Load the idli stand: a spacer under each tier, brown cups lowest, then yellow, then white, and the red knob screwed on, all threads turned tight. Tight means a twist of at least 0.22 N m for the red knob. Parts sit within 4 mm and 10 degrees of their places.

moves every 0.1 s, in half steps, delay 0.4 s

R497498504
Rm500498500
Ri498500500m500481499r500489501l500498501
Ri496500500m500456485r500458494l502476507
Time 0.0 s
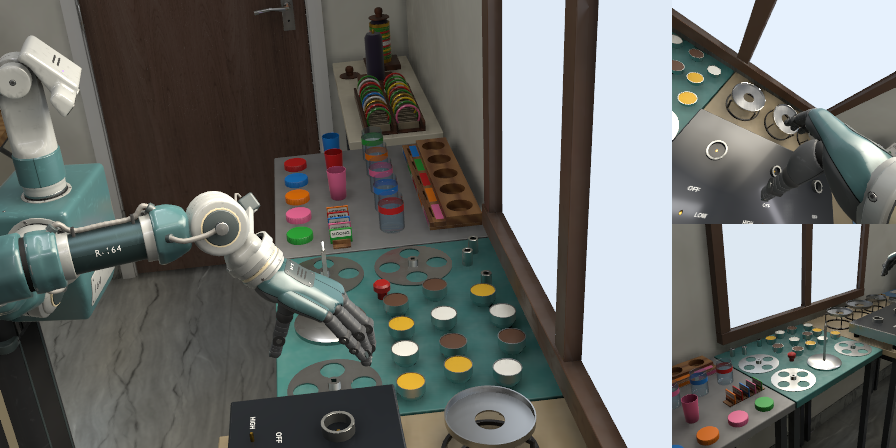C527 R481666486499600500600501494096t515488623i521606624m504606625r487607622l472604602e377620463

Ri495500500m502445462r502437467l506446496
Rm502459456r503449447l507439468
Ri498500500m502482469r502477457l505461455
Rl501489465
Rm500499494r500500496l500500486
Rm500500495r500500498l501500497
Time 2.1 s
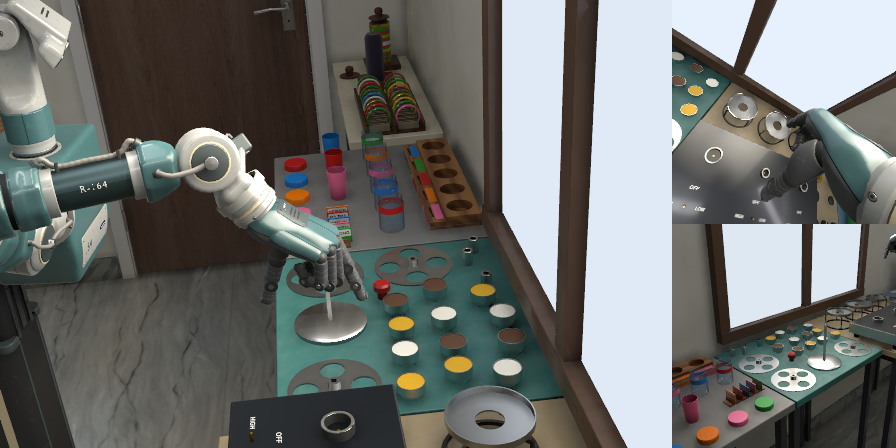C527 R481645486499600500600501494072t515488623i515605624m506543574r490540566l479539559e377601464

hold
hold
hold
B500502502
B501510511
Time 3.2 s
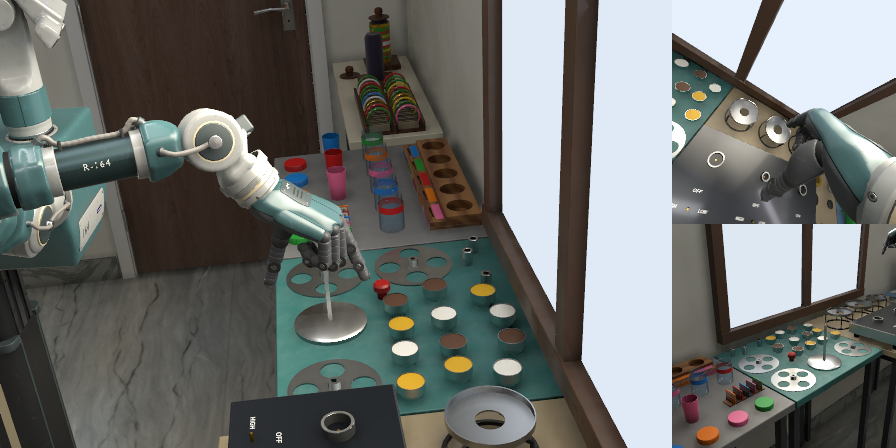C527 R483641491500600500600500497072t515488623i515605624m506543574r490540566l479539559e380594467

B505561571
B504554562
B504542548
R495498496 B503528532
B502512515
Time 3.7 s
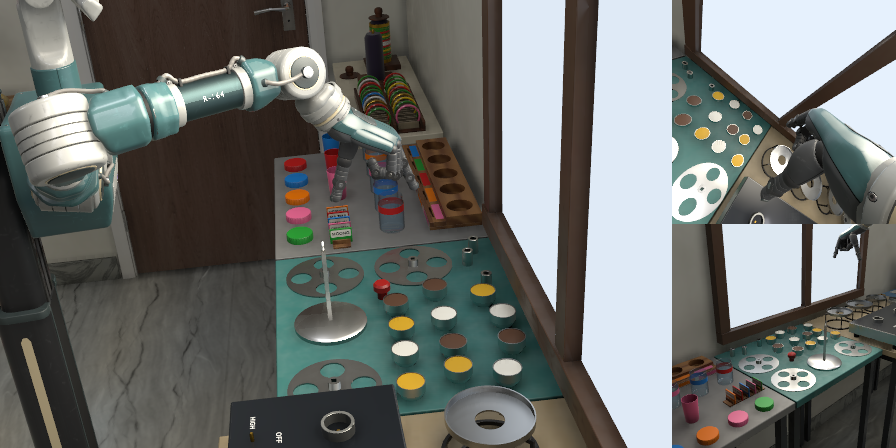C527 R503641555499600499598501521072t515488623i515605624m506543574r490540566l479539559e409594506

hold
hold
hold
hold
hold
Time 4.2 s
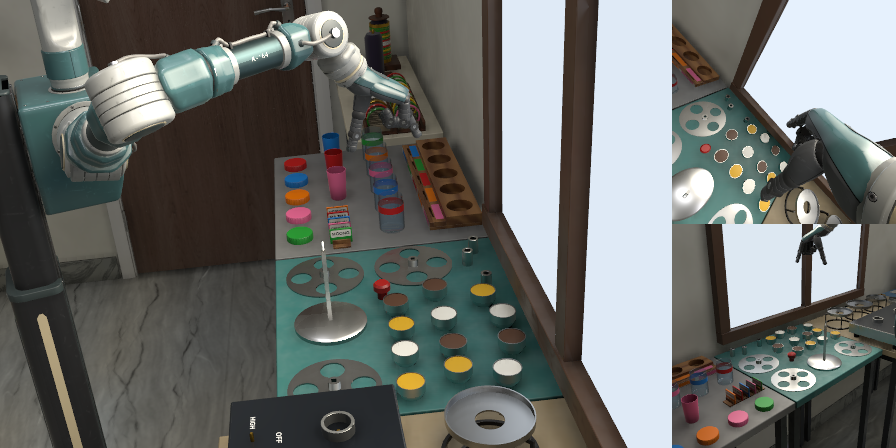C527 R508640597499600499594501535072t515488623i515605624m506543574r490540566l479539559e421595533

hold
hold
hold
hold
hold
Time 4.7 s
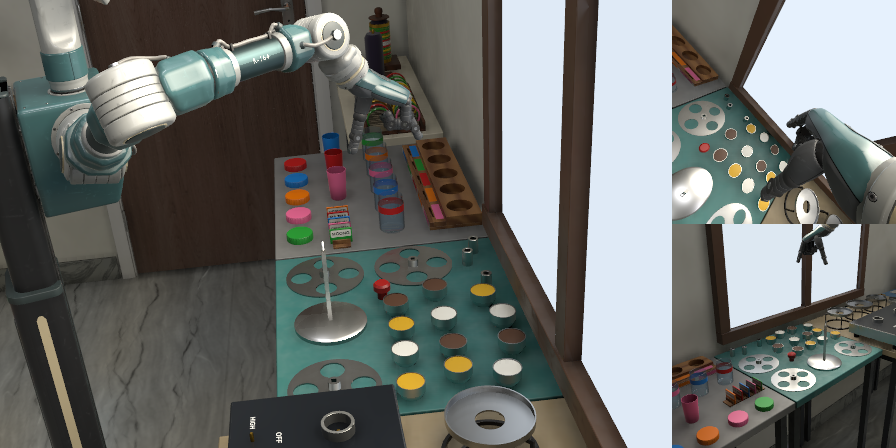C527 R508641595499600499594501535072t515488623i515605624m506543574r490540566l479539559e422594533

hold
R496500497500502500500
R495500491502504499500
R495500482503508501500
R494502476503512501500
R494504467504516500500e484512483
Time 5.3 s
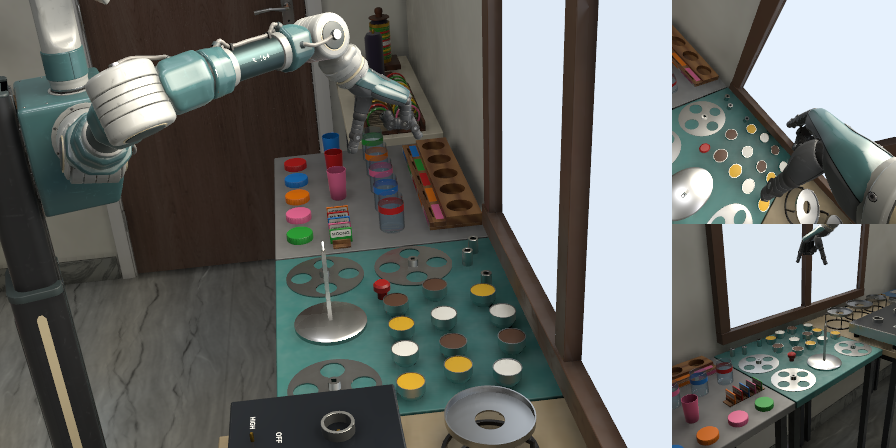C527 R508641595499600500594501535072t515488623i515605624m506543574r490540566l479539559e422594533

R493508461506518499500e478516480
R493508456507520501500e476522476
R489514454510522502500e477530474
R489518454511526503500
R487522455513528502500
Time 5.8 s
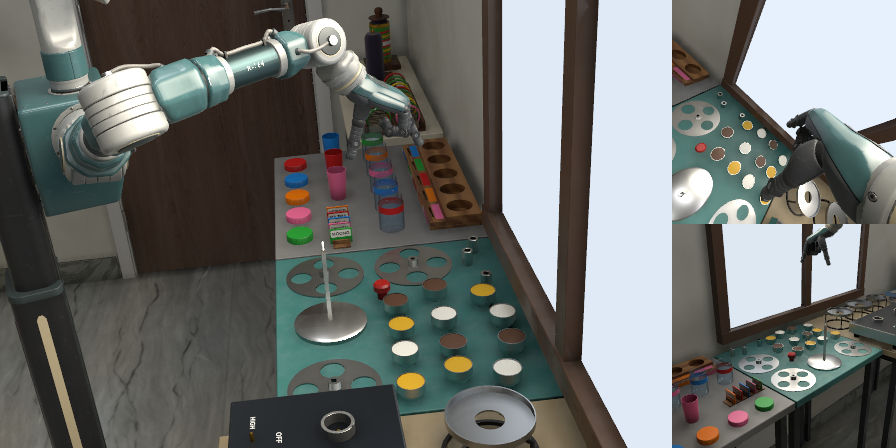C527 R508642589499600503597500526072t515488623i515605624m506543574r490540566l479539559e419596530

R488526456514528504500
R487532462515528503500
R489538470516526505500
R490540481518526504500e488556477
R491542491518526504500e493564479
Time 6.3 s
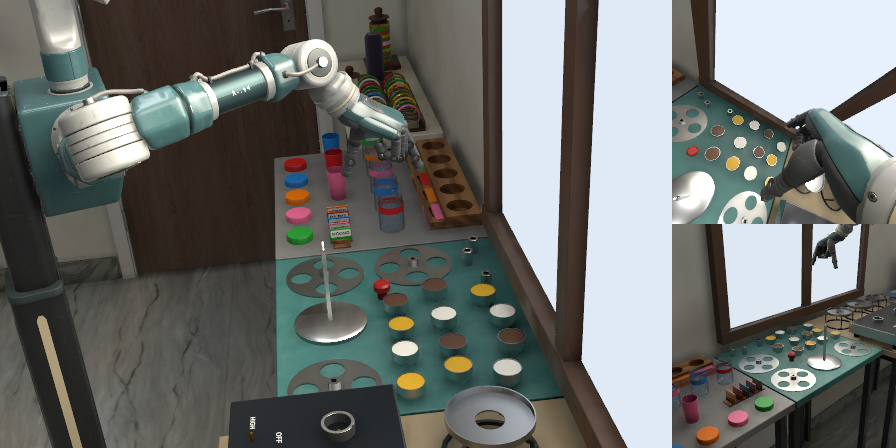C527 R506646578499599513600500505072t515488623i515605624m506543574r490540566l479539559e413603524

R493544504519524506500e500568482
R495544516519522506500e505562488
R497542529518520504500e512560493
R499538541518518504500e520556499
R502534551517516502500e528552501
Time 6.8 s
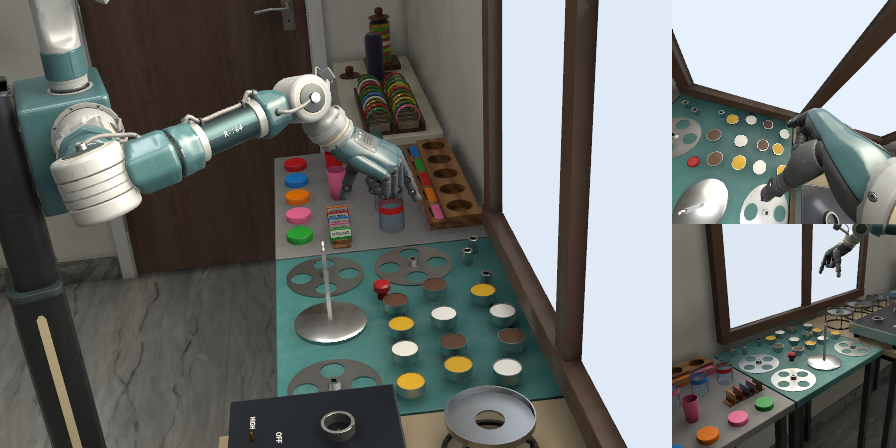C527 R504656572501596528598505482072t515488623i515605624m506543574r490540566l479539559e409616518

R502528560515514503500e532546510
R505520570513510500500e537540514
R503514575513508500500e542534516
R504506577512508498500
R502500578509508495500
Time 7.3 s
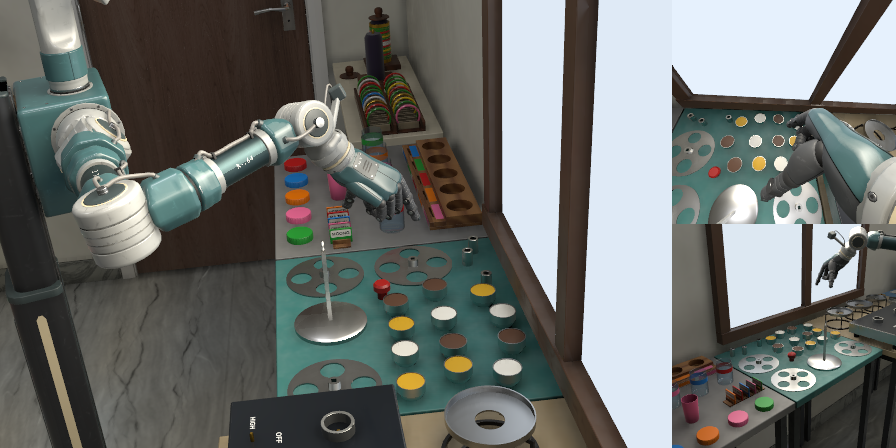C527 R504666581503590543594512467072t515488623i515605624m506543574r490540566l479539559e414631517

R500496577506506495500e548522527
R499488575505504493500e544490524
R499482571504504491500
R497480567503502492500
R496482561503502492500
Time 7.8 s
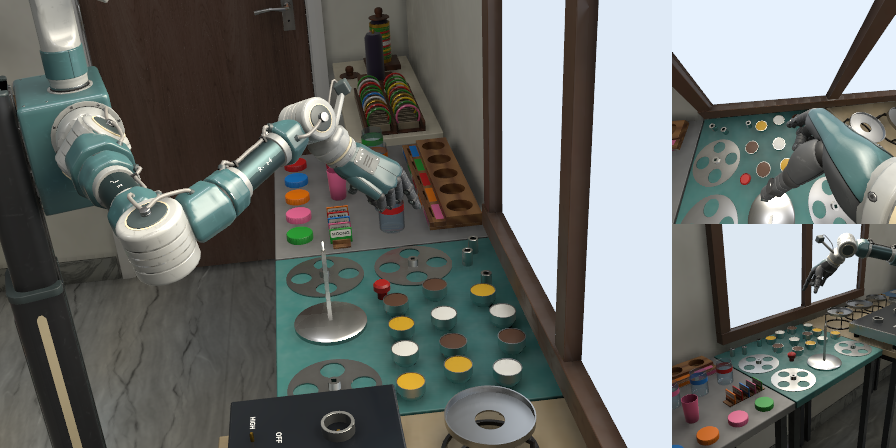C527 R506668600508585551591514462072t515488623i515606624m506543574r490540566l479539559e425641522

R497478554502502490500e532474522
R496478548502504490500
R495474541499504489500
R494482535500502491500
R495482530500502491500
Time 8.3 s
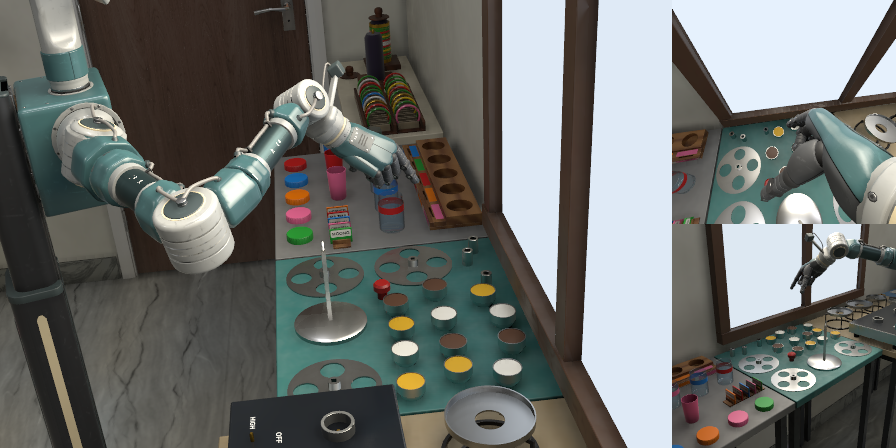C527 R506664616515583554591510460072t515488623i515606624m506543574r490540566l479539559e436642529

R494484523501502493500
R494486519499500494500
R496490514500500496500
R497492508
hold
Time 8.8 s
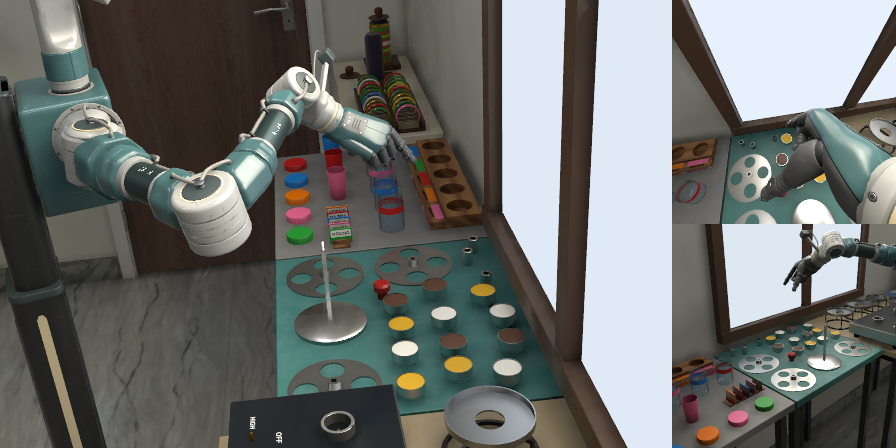C527 R506659625523581553590502457072t515488623i515606624m506543574r490540566l479539559e442638534

hold
R496500502
hold
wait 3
R495498503
hold
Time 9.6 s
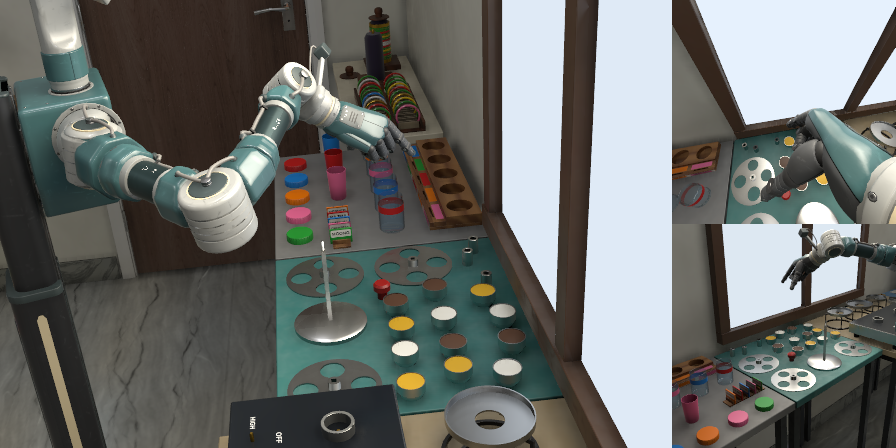C527 R506658627525581553590500457072t515488623i515606624m506543574r490540566l479539559e444638536

R495498503
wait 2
R510508506499500498500t500501500i500499500
R524522512t500506502i500494502
R541546522496504500500t500512501i500489501
R552564529495506503500t500515501i500485501
R559582539491510505500i500488500
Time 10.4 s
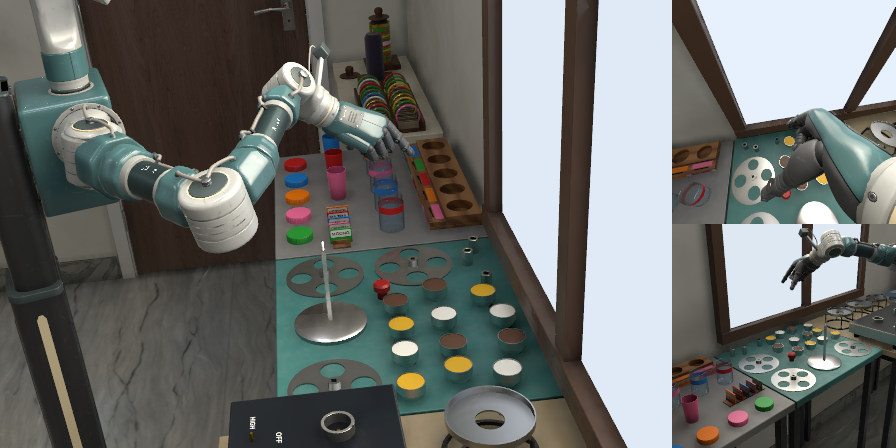C527 R506658627525581553590500457071t515488623i515605624m506543574r490540566l479539559e444638536

R563590542488512504500t500510500i500490500
R563594542487514505500t500512500i500488500e547530577
R563596542486516507500t500512500i500489500e544528579
R563596542486516507500t500510500i500489500e541530587
R560598541486516507500t500509500i500495500e537534591
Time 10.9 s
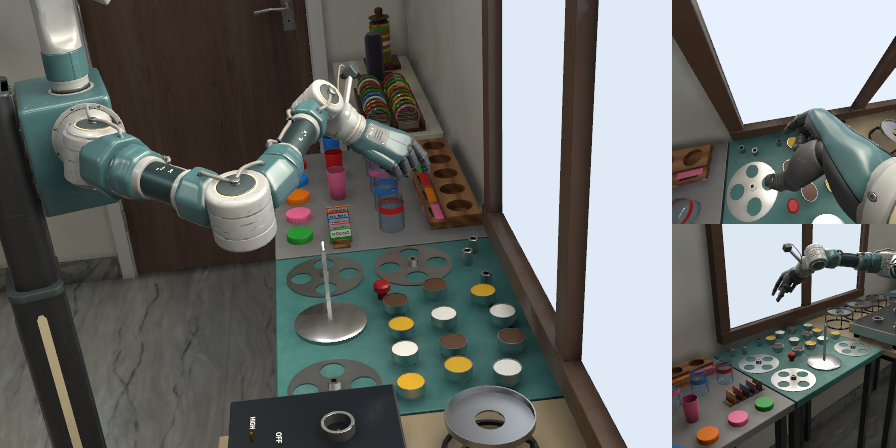C527 R518672634525584548588500453047t515504625i516588626m506543574r490540566l479539559e451643544

R560598541488516507500t500502500i500495500e530536595
R557598540488514507500t500503500e523538601
R550592535489512506500t500502499i500496499e516536595
R540582529491510505500t501512498i501488498m500500498r500500498l500500498
R528562519495508503500t500502500i500498500m500500501r500500499l501500500
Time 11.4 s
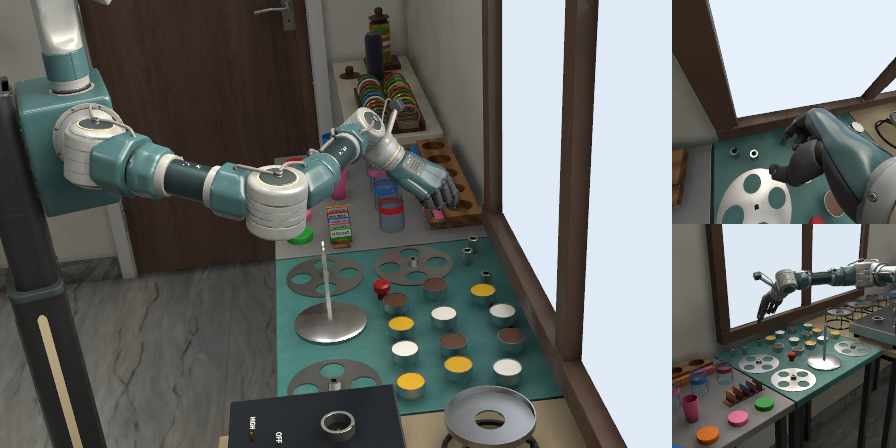C527 R534698643524590535582500442024t515520625i516574626m506543574r490540566l479539559e462651565

R516542514t500507499i500494499m500500499r500500499l500500499
R505520506t499496501i499506501m500500501r500500501l500500501
R500508504
hold
R498500501498500501500
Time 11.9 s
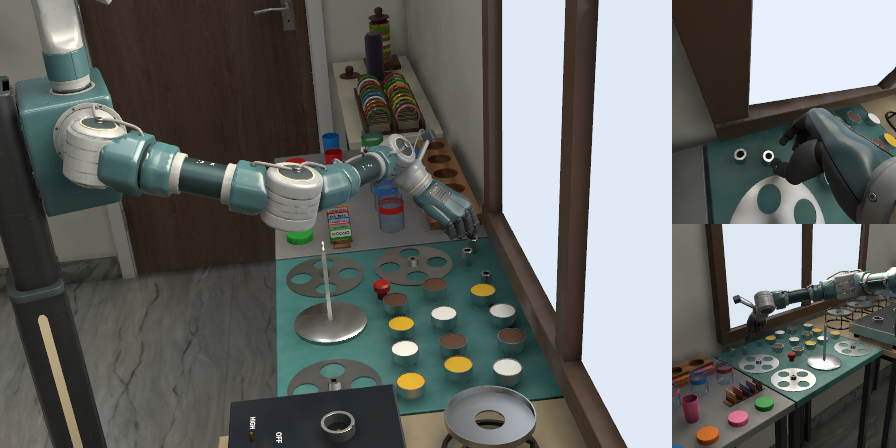C527 R545718650522594526576500435014t516526624i516566625m506543573r490540565l479539559e466659587

Rt500499500
hold
hold
hold
hold
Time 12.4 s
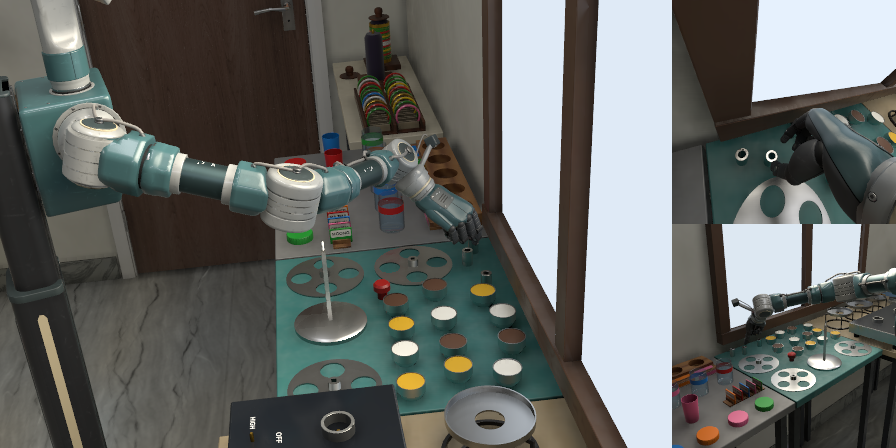C527 R546721650522594526576500435019t515523625i515571626m506543574r490540566l478539559e465661589

R497496499
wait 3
R500514504
R501530506502500499500
R502542508
R502538508t500503500i499497500
R501532506t500506500i499495500
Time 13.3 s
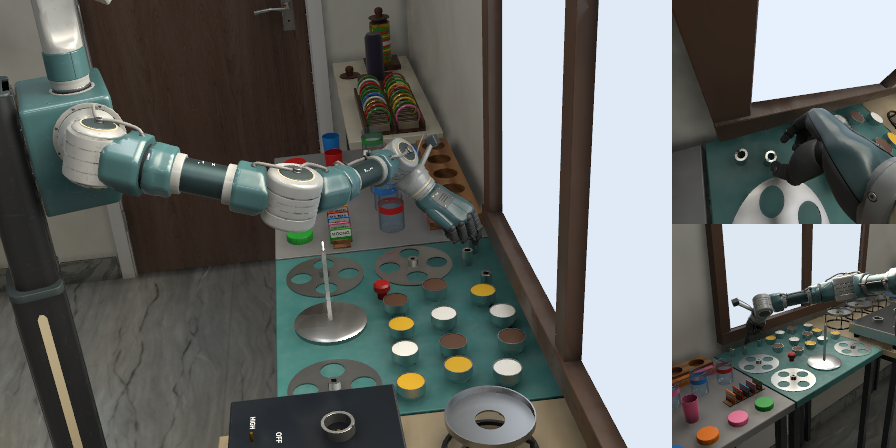C527 R546720650522594526576500435019t515523624i515571626m506543574r490540566l478539559e466660589

R501522506i500494500
R499510503t500505500i500494500
Rt500505500i501494500
Ri501494500
Rt500501499i500497499
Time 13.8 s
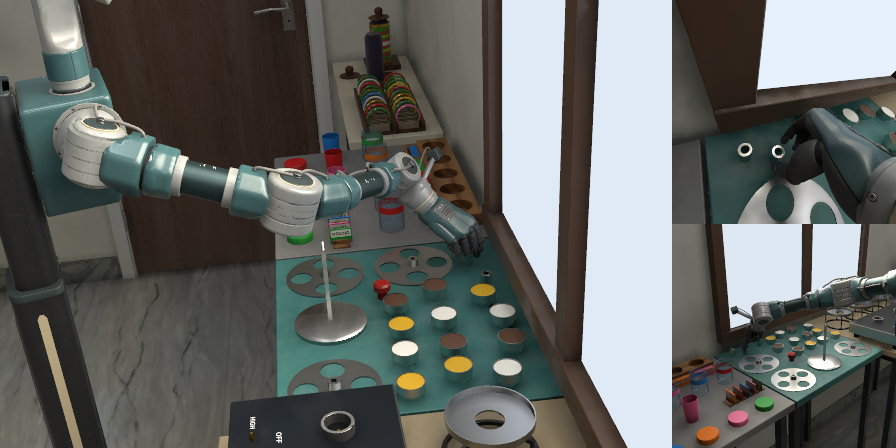C527 R547729652522594526576500435015t515525624i515569626m506543574r490540566l478539559e464665593

Rt501505498i501493498m500500499r500500499
R498500501t501511496i501489496m500500497r500500497l501500497
Rt502514496i502488496
Rm500500497r500500497
Ri502488496m500500497r500500497l501500498
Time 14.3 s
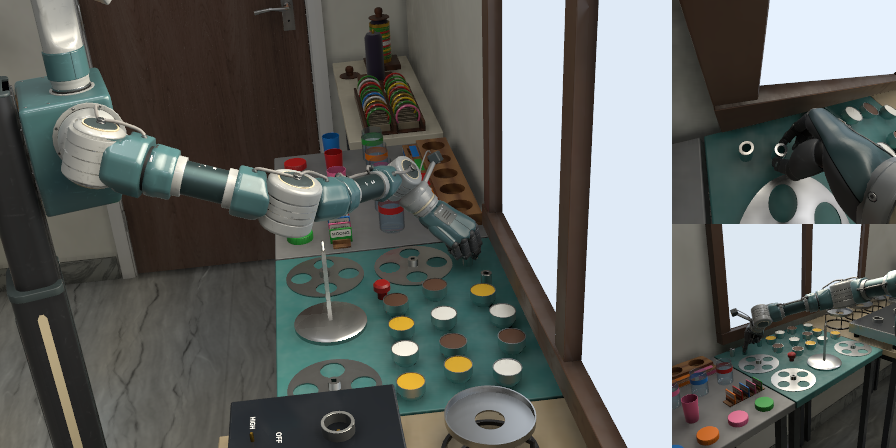C527 R547731652522594526576500435008t515530625i516563626m506543574r490540566l478539559e464665594

R493488499m500500497l501501498
R489472497m500500497r500500497l500500498e507480487
R477450487499490498500m500500497r500500497l500500498e504474452
R458434472500472500500e500466410
R442428458500454500500m500500497r500501498l500501498
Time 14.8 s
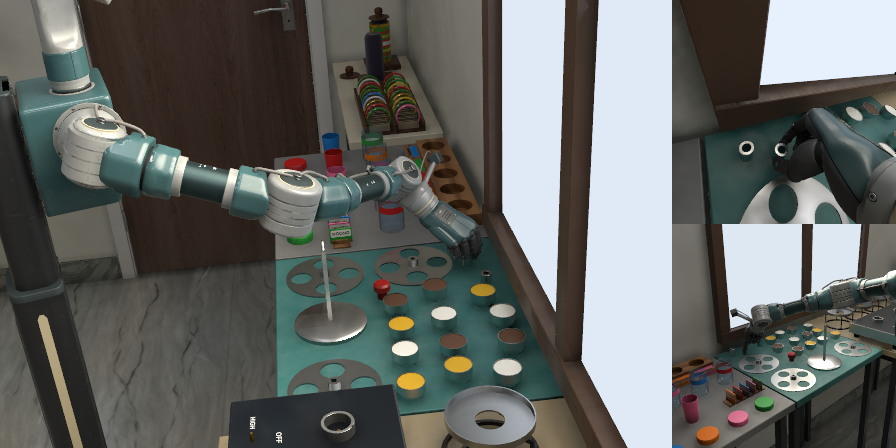C527 R547731652522594526576500435007t515531624i516561625m506543570r490540562l479539556e464665594

R432428452500440500500
R427436452498432501500
R428442454499430503500m500501498r500501499l500501499
R432448457501428502500e453458394
R435450457501428502500e451458406
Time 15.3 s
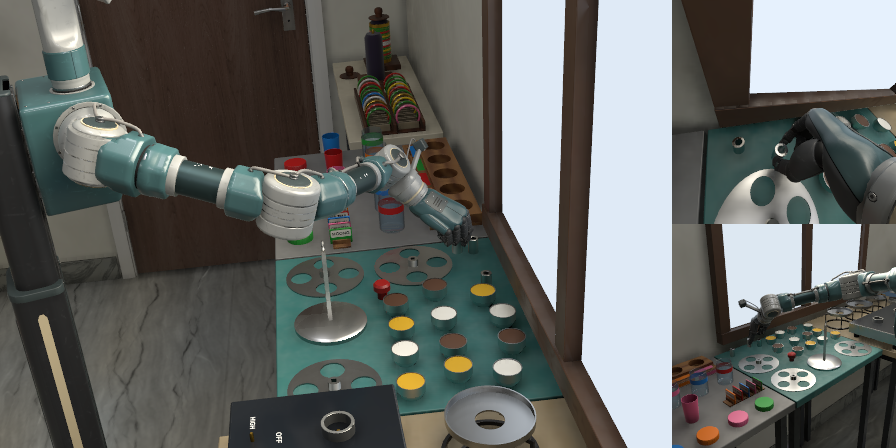C527 R540719647518594530586499449007t515531624i516561625m506544566r490540558l479540553e464659578

R437454457500428500500r499501499e451460420
R437454458500430500500e454466434
R436458459500430500500
R435458462501430502500r500501499
R434458460501428502500
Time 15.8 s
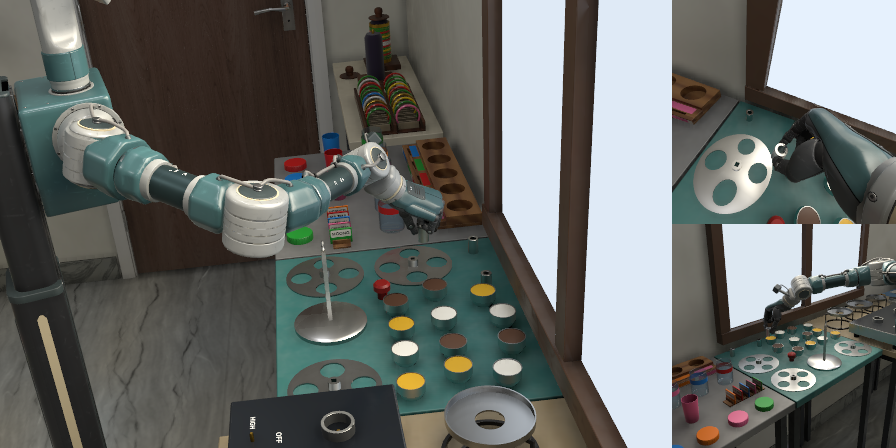C527 R523705636499594534600500505007t515531624i516561625m506545563r490541557l478541551e453649549

R433456458501428502500
R429458456500428500500
R424458454500430500500
R421460453501432502500
R421462453501440502500
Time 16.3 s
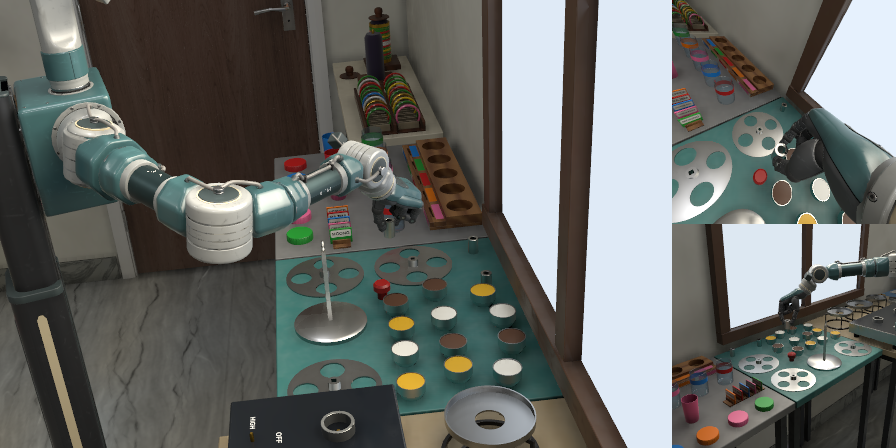C527 R506695625480594527580500560007t515531624i516561625m506545563r490542556l478542551e443643536

R431470459501452502500
R447482469501468502500
R466492482501480502500
R482496491500490500500
hold
